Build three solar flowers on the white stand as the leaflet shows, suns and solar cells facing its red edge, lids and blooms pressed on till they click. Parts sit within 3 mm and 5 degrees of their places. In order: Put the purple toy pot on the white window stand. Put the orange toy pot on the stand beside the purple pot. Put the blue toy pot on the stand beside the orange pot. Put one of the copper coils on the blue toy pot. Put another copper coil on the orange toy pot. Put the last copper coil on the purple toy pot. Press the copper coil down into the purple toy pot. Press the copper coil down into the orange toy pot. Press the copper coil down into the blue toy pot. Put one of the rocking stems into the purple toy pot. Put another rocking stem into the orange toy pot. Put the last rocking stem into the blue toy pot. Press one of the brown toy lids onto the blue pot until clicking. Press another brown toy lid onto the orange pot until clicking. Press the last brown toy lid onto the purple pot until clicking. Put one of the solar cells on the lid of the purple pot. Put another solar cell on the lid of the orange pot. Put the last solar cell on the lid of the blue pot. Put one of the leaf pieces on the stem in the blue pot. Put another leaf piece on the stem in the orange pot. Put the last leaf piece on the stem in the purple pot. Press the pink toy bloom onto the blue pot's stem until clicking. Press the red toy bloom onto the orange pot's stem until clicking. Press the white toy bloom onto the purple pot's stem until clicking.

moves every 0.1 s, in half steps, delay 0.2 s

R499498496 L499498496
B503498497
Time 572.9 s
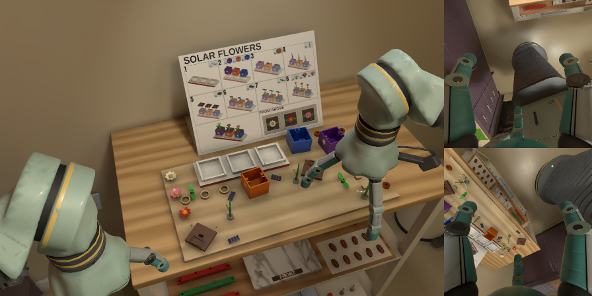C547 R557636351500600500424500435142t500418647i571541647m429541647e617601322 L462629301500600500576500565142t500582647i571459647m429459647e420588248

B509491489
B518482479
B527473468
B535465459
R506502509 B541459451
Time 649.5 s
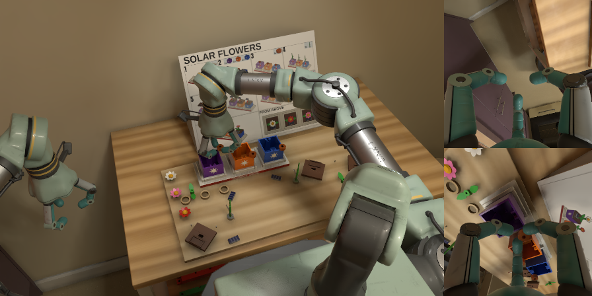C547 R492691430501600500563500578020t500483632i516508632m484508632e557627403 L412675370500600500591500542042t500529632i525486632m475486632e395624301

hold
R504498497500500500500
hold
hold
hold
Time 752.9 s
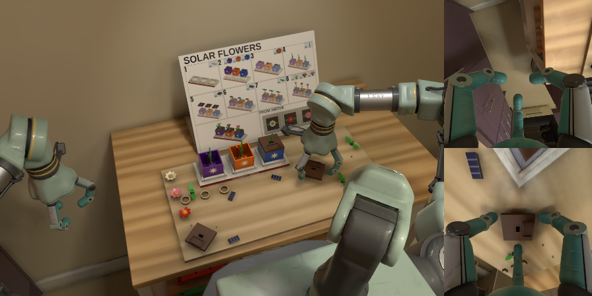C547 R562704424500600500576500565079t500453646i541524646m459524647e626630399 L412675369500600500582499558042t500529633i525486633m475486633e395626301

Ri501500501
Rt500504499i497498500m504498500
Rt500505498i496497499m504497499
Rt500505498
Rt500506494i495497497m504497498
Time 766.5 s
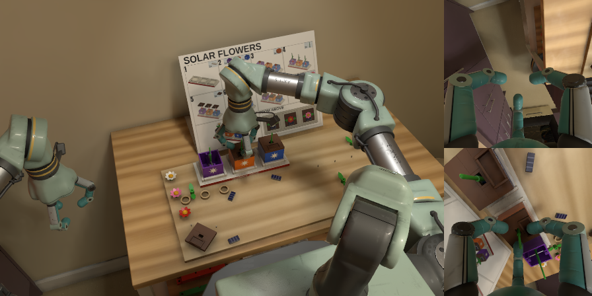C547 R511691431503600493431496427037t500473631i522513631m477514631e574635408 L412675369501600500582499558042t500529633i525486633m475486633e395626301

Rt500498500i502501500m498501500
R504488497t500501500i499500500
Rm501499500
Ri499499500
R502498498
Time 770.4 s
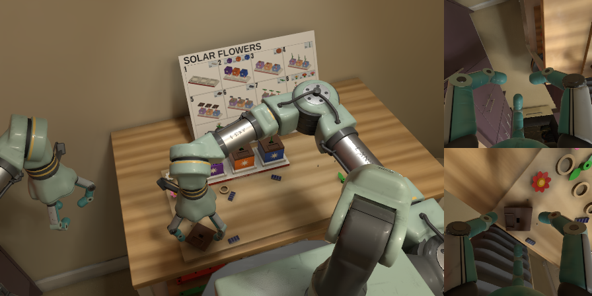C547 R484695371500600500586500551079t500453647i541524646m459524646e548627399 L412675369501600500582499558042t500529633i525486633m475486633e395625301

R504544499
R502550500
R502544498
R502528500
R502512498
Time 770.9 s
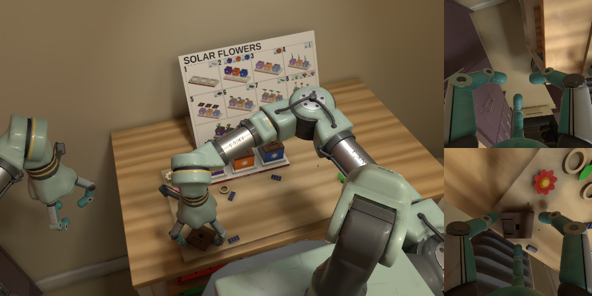C547 R484703371500600501587499550079t500453647i541524646m459524646e547631399 L412675369501600500582499558042t500529633i525486633m475486633e395625301

hold
Rt500505498i496497498m504497499
hold
Rt500505498
Rt500506494i494497494m507496494
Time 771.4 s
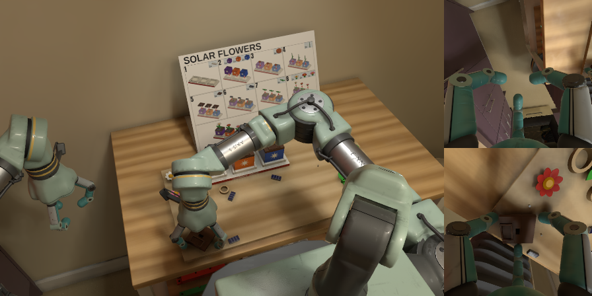C547 R484705371501600500587499550074t500456645i538522645m460524646e547634399 L412675369500600500582499558042t500529633i525486633m475486633e395625301

Rm507496494
Rt500502498i499500500m506497494
Rt500499503m504497494
Ri501499503m504497494
Rt500503500i496497499m501499501
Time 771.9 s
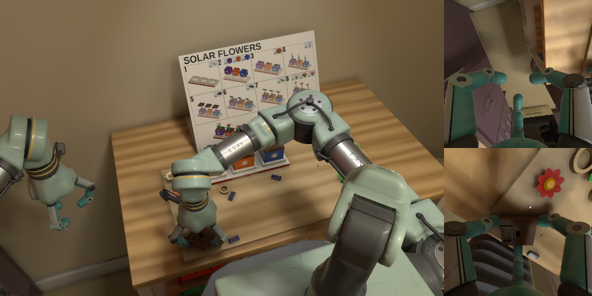C547 R484706371500600500587499550065t500459641i536522642m467519639e547634399 L412675369501600500582499558042t500529633i525486633m475486633e395625301

Rt500509497i490493497m506497501
Rt500513495i484491494m511494499
Rt500513495i484490494m514492495
hold
Rt500512496
Ri485489495
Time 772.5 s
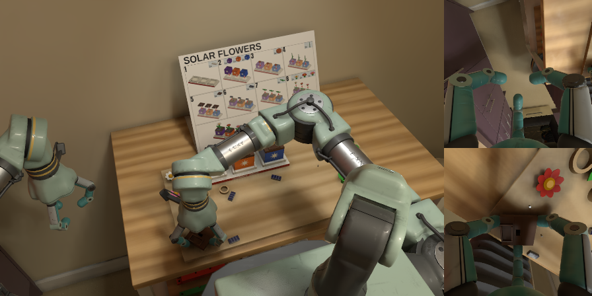C547 R484706371500600501587499550059t500461642i534521642m471517638e547634399 L412675369501600500582499558042t500529633i525486633m475486633e395625301

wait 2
R503486504
R504470510500496500500
R505446532500486500500m513493494
R507430554500476500500
R510420582500466500500
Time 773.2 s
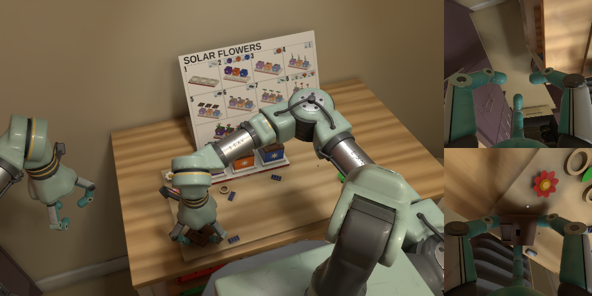C547 R484703372500600501586499551059t500461642i534521642m471516638e547633399 L412675369501600500582499558042t500529633i525486633m475486633e395625301

R511420600500458500500
R513424613500450500500
R512430620500446500500
R513436624500446500500
R513442624500446500500
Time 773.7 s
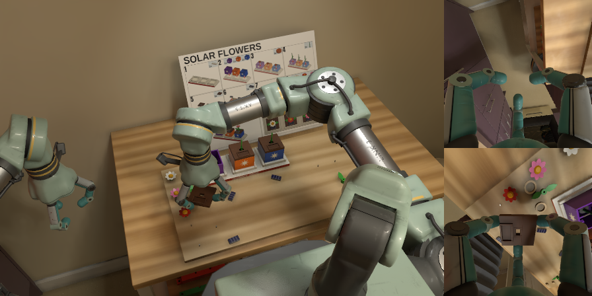C547 R486687392500600501568499574059t500461642i534520642m472516637e554620400 L412675369500600500582499558042t500529633i525486633m475486633e395625301

R512452622500446500500
R513466613500448500500
R509482590502458502500
R508496561502470502500t500511497i485491495m512493494
R505502532
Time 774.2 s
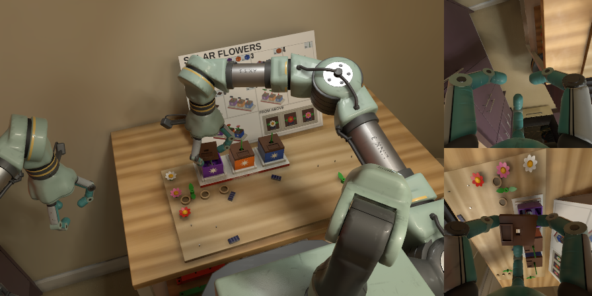C547 R488677418500600500534500594059t500461642i534520642m472516637e557614399 L412675369500600500582499558042t500529633i525486633m475486633e395625301

hold
hold
hold
hold
hold
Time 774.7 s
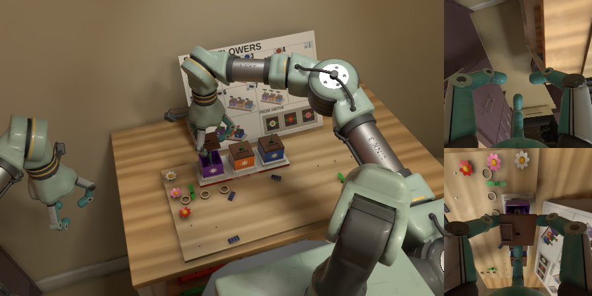C547 R489677424500600501525499597058t500460642i535520642m472516636e555615399 L412675369501600500582499558042t500529633i525486633m475486633e395625301

hold
R506502499499498504500
R508508499495496509500
R510522500496496511500
R510532500496496511500
R508540499
R504538499
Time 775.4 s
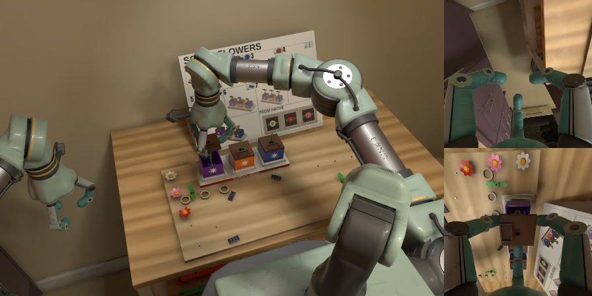C547 R489678424496600499523502597058t500460642i535520642m473516636e558617400 L412675369501600500582499558042t500529633i525486633m475486633e395625301

R502528498500500502500
R504518497
hold
hold
hold
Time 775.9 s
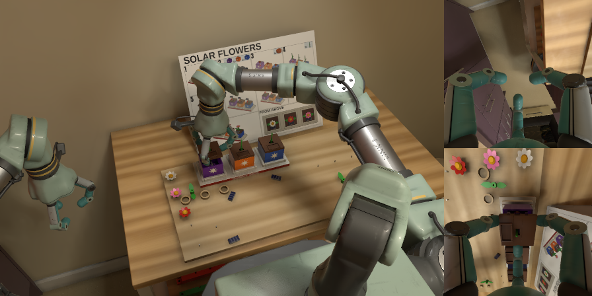C547 R490686425493600499523503597058t500460642i535520642m473516636e561622403 L412675369501600500582499558042t500529633i525486633m475486633e395625301

hold
R502498498
hold
hold
hold
hold
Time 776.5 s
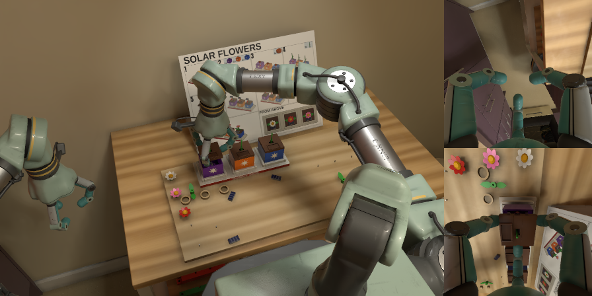C547 R490687425493600498523503597058t500460642i535520642m473516636e561622403 L412675369501600500582499558042t500529633i525486633m475486633e395625301

R504498497
R504500497500502502500
R503504495
R504506497
R504508497
R504506499
R504504497
hold
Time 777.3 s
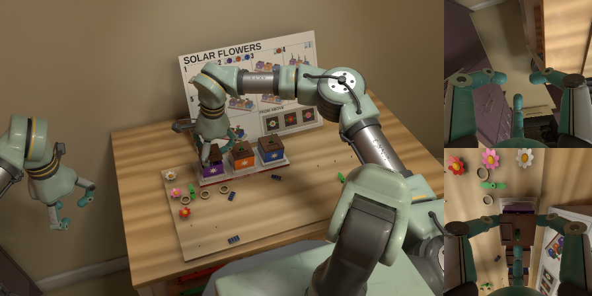C547 R490688424492600499523503597058t500460642i535520642m473516636e562623403 L412675369501600500582499558042t500529633i525486633m475486633e395625301

Ri485492496m511493495
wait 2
R502500500
R502502500
R502506500
R502508500
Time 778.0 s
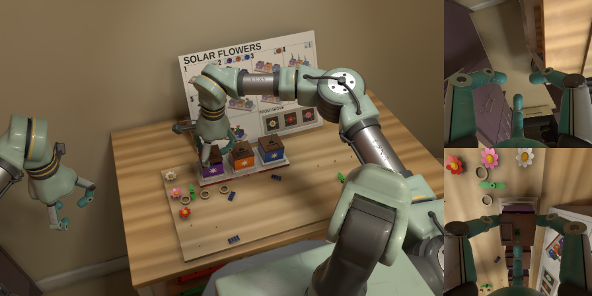C547 R490689424492600499523503597058t500460642i534520642m472516636e562624403 L412675369501600500582499558042t500529633i525486633m475486633e395625301

R504508497
R504508497
R504506497
R504504499
hold
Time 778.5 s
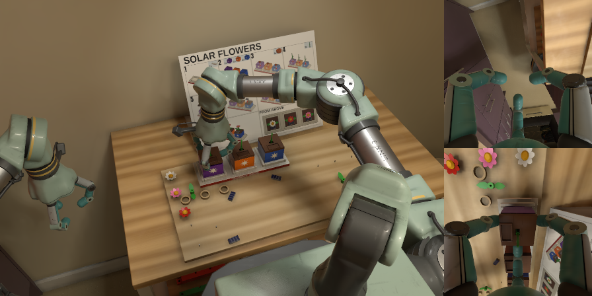C547 R490691425492600499523503597058t500460642i534520642m472516636e562625404 L412675369501600500582499558042t500529633i525486633m475486633e395625301

R504500497
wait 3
Rt500509498i489493498m508495497
Rt500503499i496498499m503498499
Rt500499501i500500501m500500501
Rt500498502i502501503m498501503
Rt500498504i503502504m498501505
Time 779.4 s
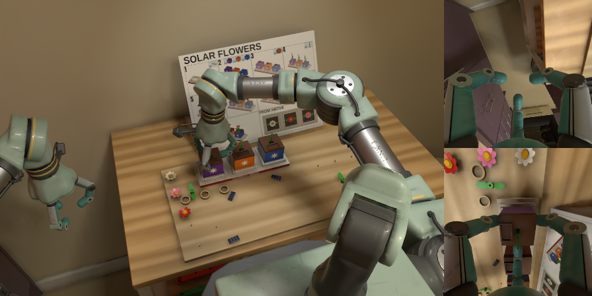C547 R490692425492600499523503597060t500460642i535520643m472516636e562625404 L412675369501600500582499558042t500529633i525486633m475486633e395625301

Rt500497505i503502503m497502506
Rt500497504m497502505
Rt500498502i499499501
Ri499499500m498501502
Rm498501502
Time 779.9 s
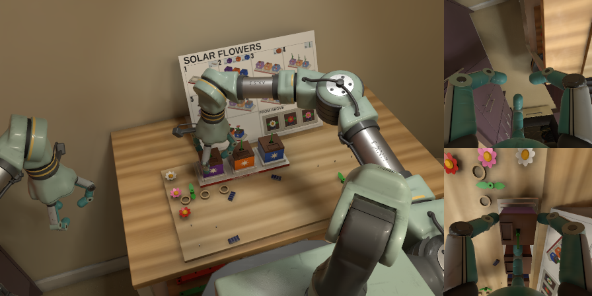C547 R490692424492600499523503597068t500455648i539523646m469518643e561625404 L412675369501600500582499558042t500529633i525486633m475486633e395625301

R504498499
R504490499m498501501
R504482499m498501500
R504472499
R502470498500498500500t500505494i497498495m499501495
R502476498500484498500t500510490i490494486m507496488
R499484496497464494500t500512486
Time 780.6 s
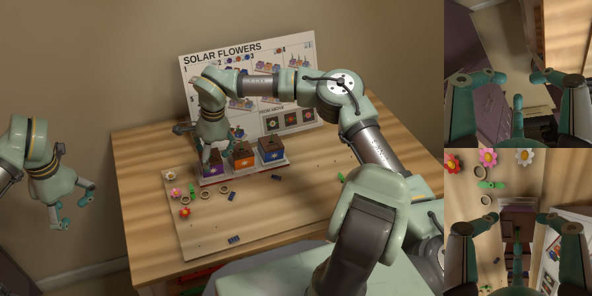C547 R490689425492600499523503597069t500455648i537522646m467519645e562623403 L412675369500600500582499558042t500529633i525486633m475486633e395625301

R499490496494438491500t500511489i491495491m508495492
R498492498492424489500t500508494i497498497m502499498
R500494498494434491500t500505498i496498499m504498499
R502494498495454495500t500504499i496498500
R502494498498476498500t500498503i496498499m504498499
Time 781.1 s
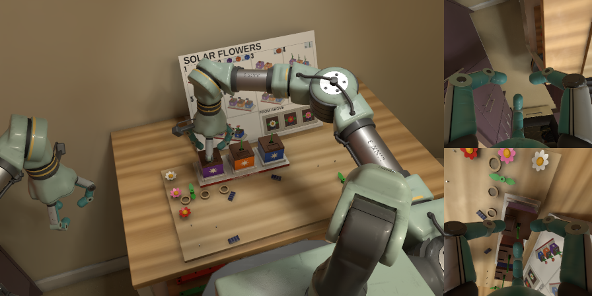C547 R489686424499600494488506599042t500471633i526515633m475514633e554621400 L412675369501600500582499558042t500529633i525486633m475486633e395625301

R504496497t500503500i488493494m512493494
Rt500502499i499500500m501500500
Rm498501501
R504500497i505503503
R504502497
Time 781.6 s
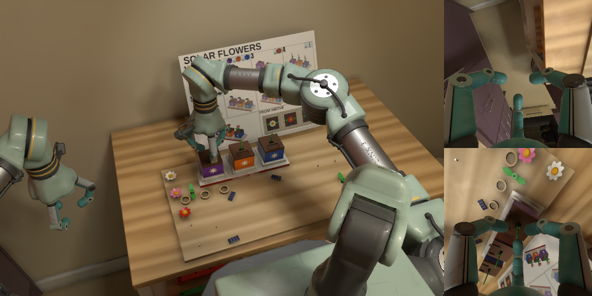C547 R489686424502600492473508596029t500475633i518511630m483510630e553621400 L412675369500600500582499558042t500529633i525486633m475486633e395625301

R504510497
R504518497
R504522497
R504524497
R504522497
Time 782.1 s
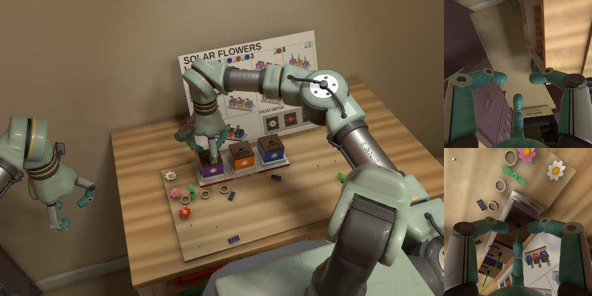C547 R489688424502600492473508596034t500475632i522513632m478512632e553622400 L412675369501600500582499558042t500529633i525486633m475486633e395625301

R504520497
R504520499
R504524499t500499501
R502524500t500499502m499500501
Rt500499503i501500502m499501502
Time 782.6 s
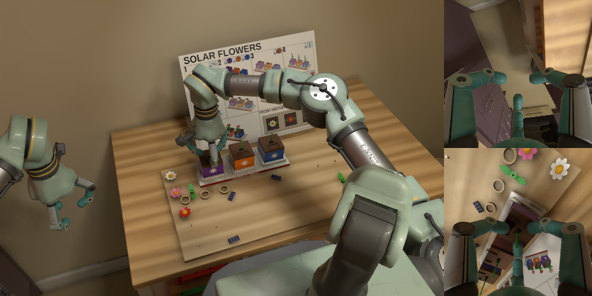C547 R489691424501600492473508596034t500475631i522513632m478512631e553624401 L412675369500600500582499558042t500529633i525486633m475486633e395625301

Rt500499503i501500502
Rt500500502i500499501m501500501
R504516497t500499502i501500501m499501501
R504508497t500496502i504502501m496503501
R504498497t500494502i506503502m495504502
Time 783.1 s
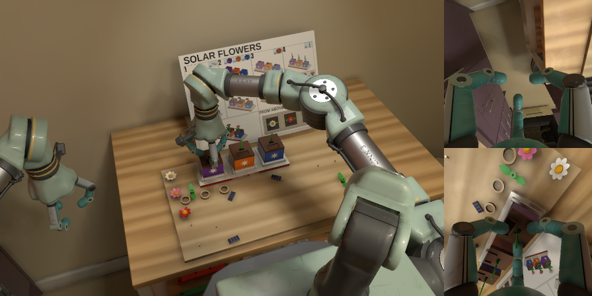C547 R489691424501600492473508596034t500474630i522512631m478512631e552625400 L412675369500600500582499558042t500529633i525486633m475486633e395625302

R504488497i506504502m494504502
R504480497t500493503i506504502m494504502
R503476495i505503502m495503502
R503480495t500499501i502501501m499501501
R503488495t500501500i499500500
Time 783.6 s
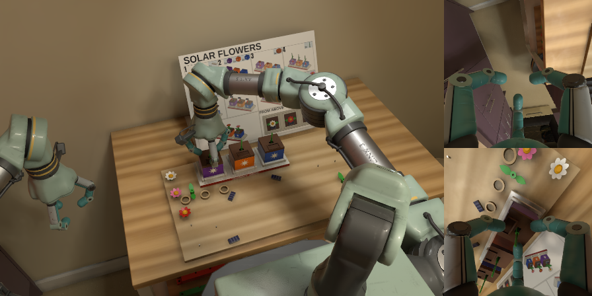C547 R489690425502600492473508596048t500468633i527516633m473516632e553624400 L412675369501600500582499558042t500529633i525486633m475486633e395625301

hold
hold
hold
hold
hold
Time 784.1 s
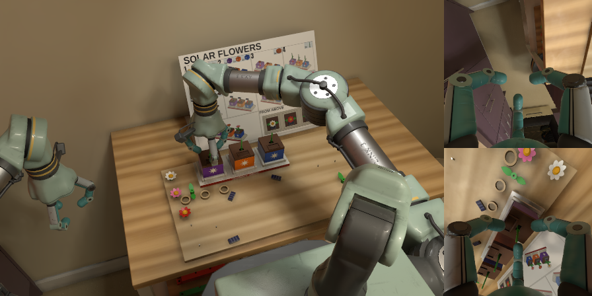C547 R489688424502600492473508596048t500468633i527516633m472516633e553622400 L412675369501600500582499558042t500529633i525486633m475486633e395625301

R505486491500506500500
R509476482502516498500t500502500i499499500m502499500
R515466459504538497500i497498499m503498499e523482504
R522464437503560495500i499499500m501499500
R529474418505580495500t500501499i496497498m503498498
R531486408505590495500i501500500m499500500
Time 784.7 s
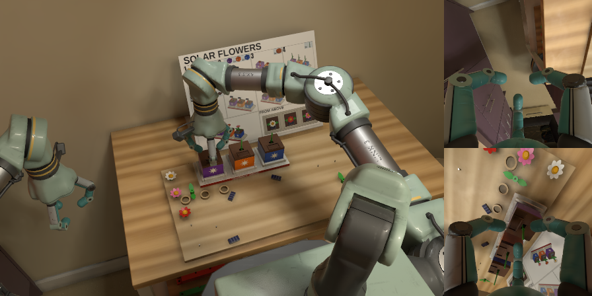C547 R491684419502600493492507599044t500470633i525515632m474515633e557619401 L412675369501600500582499558042t500529633i525486633m475486633e395626301

R534500401505596495500i497498499m503498499
R534508399506600497500i502501501m499501501
R533516397504602497500t500500501
R533522397504602497500
R533526397504602497500m499500500e508536513
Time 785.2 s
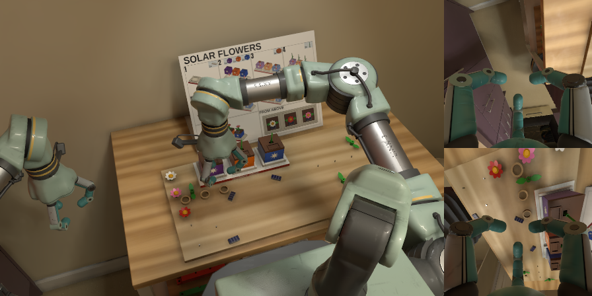C547 R497684398501600497558502581043t500470632i525514632m475515633e566617403 L412675369501600500582499558042t500529633i525486633m475486633e395626301

R533532397506602497500e500542512
R534538399504600499500e491548510
R530546404504596501500e483552507
R526548416502582502500
R520542438502562500500
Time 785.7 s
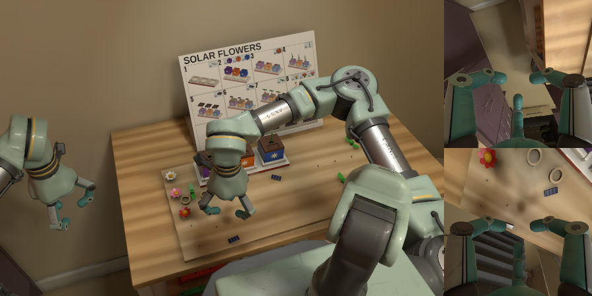C547 R502690378500600499596500527044t500470633i526515633m474515633e567623405 L412675369501600500582499558042t500529633i525486633m475486633e395625301

R514530463500538500500
hold
R505504493500506500500
hold
hold
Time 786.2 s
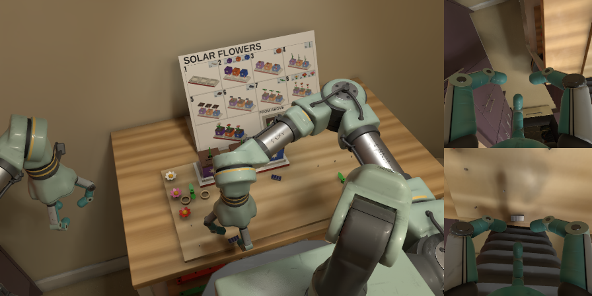C547 R505698368500600500600500491044t500470633i526515633m474515633e564632406 L412675369501600500582499558042t500529633i525486633m475486633e395625301

hold
hold
R502498500
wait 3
R502512498
R502526498
R502544498500502500500
R502548498
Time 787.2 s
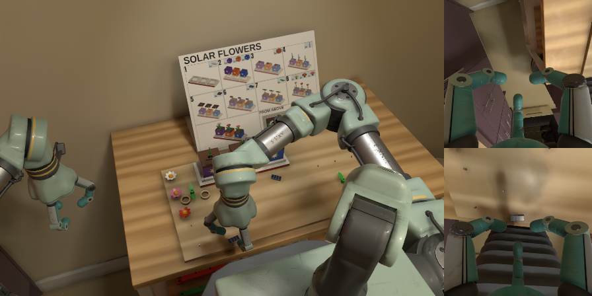C547 R505698368500600500600500490044t500470633i526515633m474515633e564632406 L412675369501600500582499558042t500529633i525486633m475486633e395625301

R502540498
R502526498
hold
hold
hold
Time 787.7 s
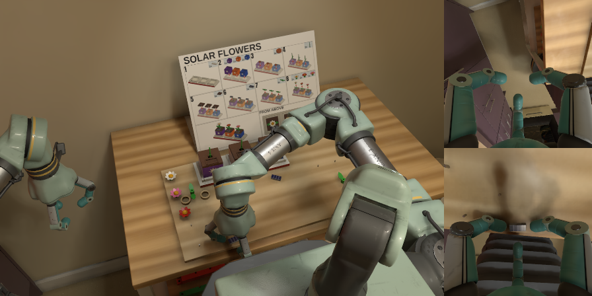C547 R505707368500600500599500490044t500470633i526515633m474515633e563638406 L412675369501600500582499558042t500529633i525486633m475486633e395625301

R504498499t500505500i496498500m504498500
Rt500506500
Ri496498500m504498500
Rt500504500i496498500m504498500
Ri496497500m504498500
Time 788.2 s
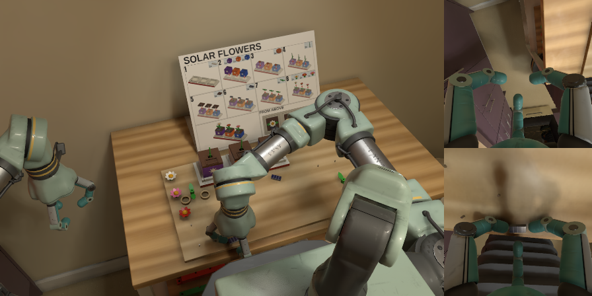C547 R505708368500600500599500490035t500476633i523513633m477513633e563639406 L412675369501600500582499558042t500529633i525486633m475486633e395625301

Rt500503500i496497500m504498500
Rt500498500i500500499m504497500
Rt500498499i501500499m504497500
Rm504497500
Rm505498500
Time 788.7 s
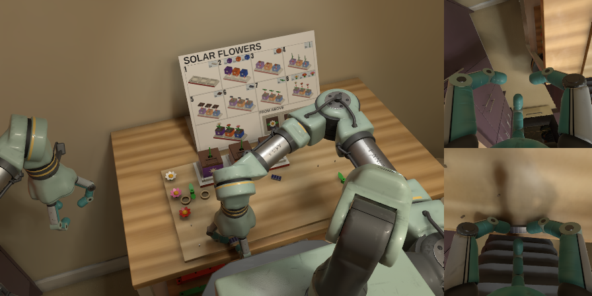C547 R505708368500600500599500490029t500476633i520512632m483510633e563639406 L412675369501600500582499558042t500529633i525486633m475486633e395625301

Rm505498500
Rm505498500
Rm505497500
Rm504497500
Rm505497499
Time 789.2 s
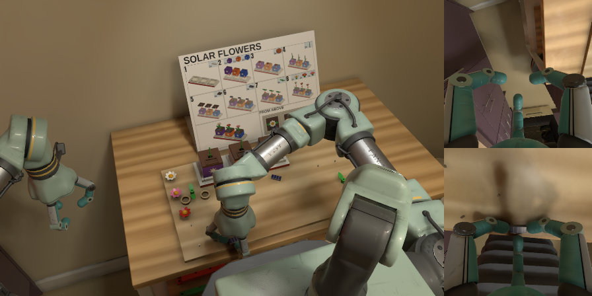C547 R505708368500600500599500490025t500475632i521512632m490506633e563639406 L412675369501600500582499558042t500529633i525486633m475486633e395625301

Rm505497499
Rt500502500m502499500
Rt500504499i497498499m502499498
Rt500505500i497499500m502499500
Rt500502500i499500500m501500500
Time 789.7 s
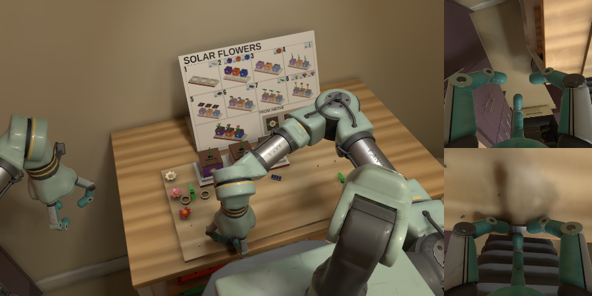C547 R505708368500600500599500490020t500477632i521512632m495503632e563639406 L412675369501600500582499558042t500529633i525486633m475486633e395625301

Rt500503499i497498499m502499499
Rt500504498i495496497m504497497
Rt500503498i497497498m502498498
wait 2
R500488502m502499499
R499476508
R493456528500504500500
R486444551
R479440579500508502500
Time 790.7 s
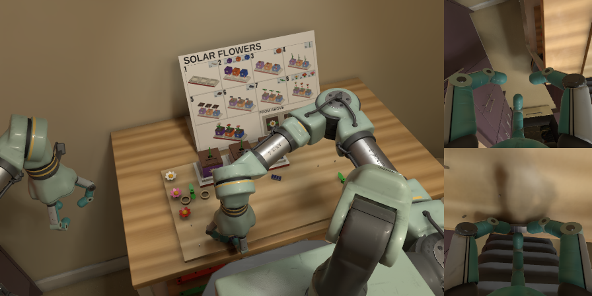C547 R505706369500600500599500490019t500478633i521512633m495503632e564636406 L412675369501600500582499558042t500529633i525486633m475486633e395625301

R474446598500508500500
R470452609500510500500
R468456613500508500500
R467460615500510500500i496497497
R467462615502510502500
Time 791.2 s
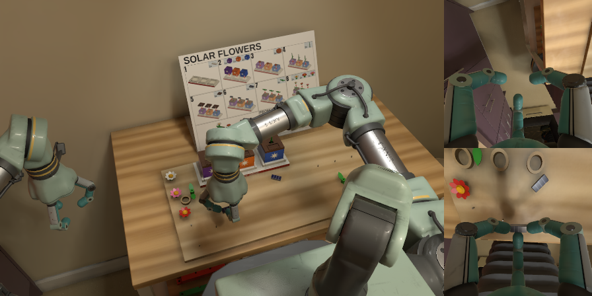C547 R499694388501600500599499484019t500478633i521512633m495503632e567627406 L412675369500600500582499558042t500529633i525486633m475486633e395625301

R468466613502510502500t500504498m503499498
R471468604502508502500
R478476585502506500500i496496497
R485482557502504500500i495496497
R493490532
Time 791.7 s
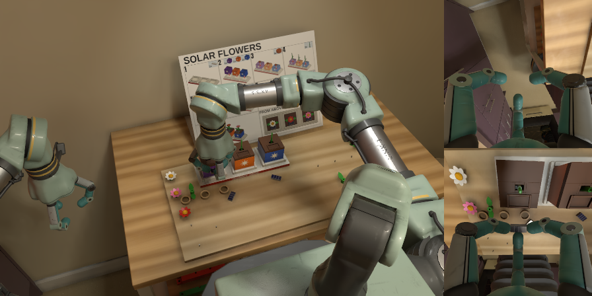C547 R492687412500600500597500477019t500478633i521512632m496503632e562623403 L412675369500600500582499558042t500529633i525486633m475486633e395625301

hold
R502496502
hold
hold
hold
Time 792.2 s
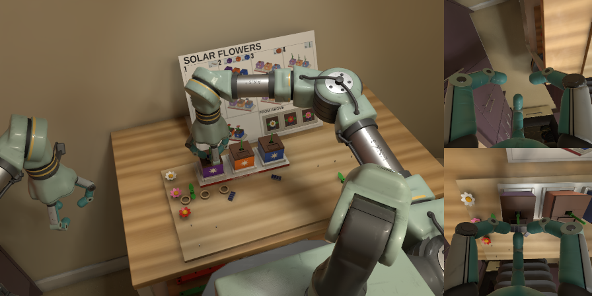C547 R491686418501600500597499476019t500478633i521512632m496503632e560623403 L412675369500600500582499558042t500529633i525486633m475486633e395625301

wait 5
R504500497
R502504498
R502510498498498502500
R501514496498496502500
R503512495
R503510495
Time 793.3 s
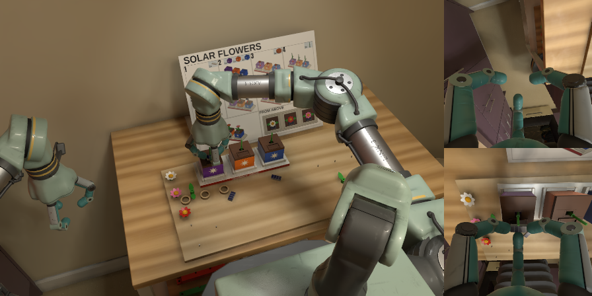C547 R491687418500600500597500476019t500478633i521512632m496503632e560624403 L412675369501600500582499558042t500529633i525486633m475486633e395625301

R504508497
hold
Rt500504497i496496497m502500499
hold
hold
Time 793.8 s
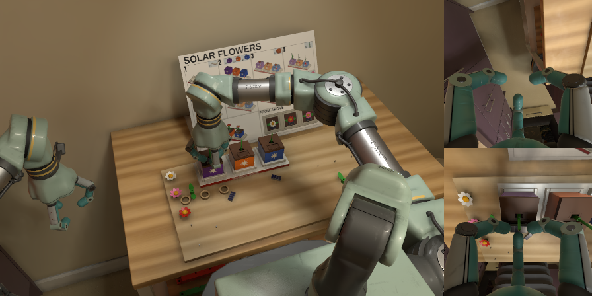C547 R491689418500600500597500477019t500478633i521512632m496503631e560625403 L412675369501600500582499558042t500529633i525486633m475486633e395625301

R502500500t500502499i497498499m501500500
Rt500500501i499500500m500499500
Rt500498500i501501500m498500500
Rt500497500i503501500m497501500
Rt500495500i505502500m494504500
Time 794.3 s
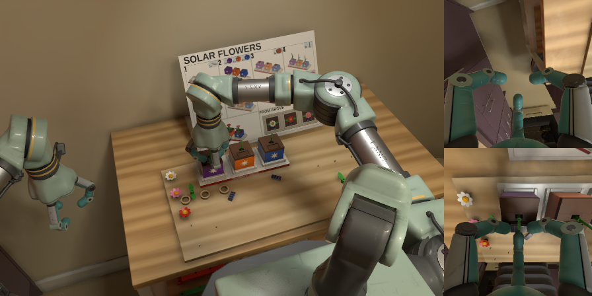C547 R491690418500600500597500477019t500478633i521512633m496503631e560625403 L412675369501600500582499558042t500529633i525486633m475486633e395625301

Rt500495500i505503500m484509501
Rt500498500i502501500m484509501
Ri499499500
Rt500501500i497498500
R502498502
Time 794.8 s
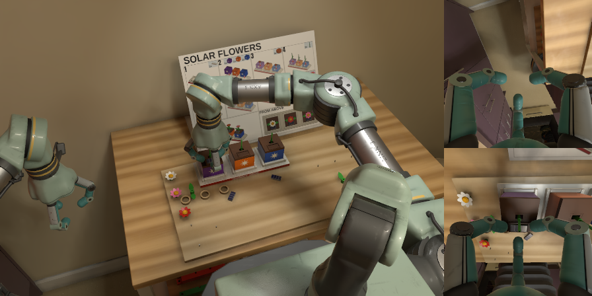C547 R491690418500600500597500477036t500472633i526515633m484510632e560625403 L412675369501600500582499558042t500529633i525486633m475486633e395625301

R501498506
R500498510i499500500
R498496512
R498496512
R500498512
